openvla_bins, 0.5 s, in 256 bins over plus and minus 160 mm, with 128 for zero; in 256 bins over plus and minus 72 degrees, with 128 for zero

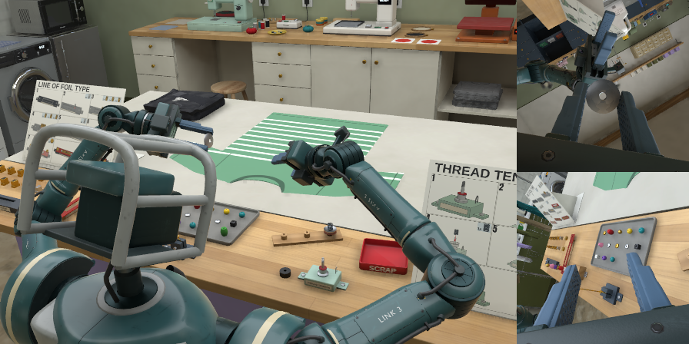R 63 -12 1196, -47 6 88, 77 51 38, 48. L -117 -71 1169, 97 23 -10, 25 -91 34, 32. Base. Camera 764, -6 -90 -43

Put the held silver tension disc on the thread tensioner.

95 98 80 151 106 144 110 164 125 101 125 127 126 60 128 128 128
